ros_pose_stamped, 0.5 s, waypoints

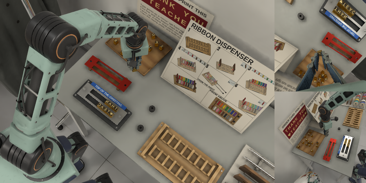R 516 141 95, 2 1 -100, -91 42 -1, 14. Camera 171 -299 1129, 25 30 -92, 81 -59 3
pose: {position: {x: 0.5157, y: 0.1405, z: 0.0947}, orientation: {x: -0.540, y: 0.841, z: -0.002, w: 0.010}}
gripper: {position: 0.0141}

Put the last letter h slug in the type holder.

pose: {position: {x: 0.3291, y: 0.1244, z: 0.0940}, orientation: {x: -0.769, y: 0.639, z: -0.003, w: 0.004}}
gripper: {position: 0.0083}
